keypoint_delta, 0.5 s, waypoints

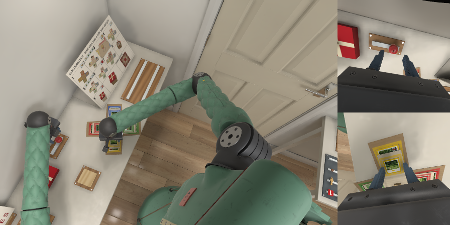R -148 1251 353, 0 100 0, -100 0 -6, 50. L -423 1187 345, 0 100 0, 35 0 93, 52. Base. Camera 2076, 11 92 39, 99 -12 0

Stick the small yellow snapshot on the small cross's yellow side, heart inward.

R499506501476500498528500501 L500500500 B500500500
